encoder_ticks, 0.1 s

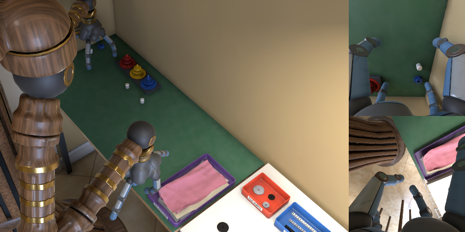R joints -53 -37 27 135 19 -99 91, 299 -212 974, -1 5 -100, 54 -84 -5, 28, tips 0 -24 179, 146 0 157, 0 24 179, -146 0 158. L joints 74 11 -25 77 4 -86 -78, 395 663 817, 0 0 -100, -88 48 0, 180, tips 0 100 179, 100 0 179, 0 -100 179, -99 0 179. Torso joints 623. Base. Camera 21 -1018 2297, 29 59 -75, 91 -41 3
1445,1624,2360,3580,2266,919,3088,28,0,-24,179,146,0,157,0,24,179,-146,0,158,2887,2168,1763,2922,2099,1065,1162,180,0,100,179,100,0,179,0,-100,179,-99,0,179,623,0,0,2048

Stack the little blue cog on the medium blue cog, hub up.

1445,1624,2360,3580,2266,919,3088,28,0,-24,179,146,0,158,0,24,179,-146,0,157,2886,2168,1764,2913,2099,1074,1162,180,0,100,179,100,0,179,0,-100,179,-99,0,179,623,0,0,2048
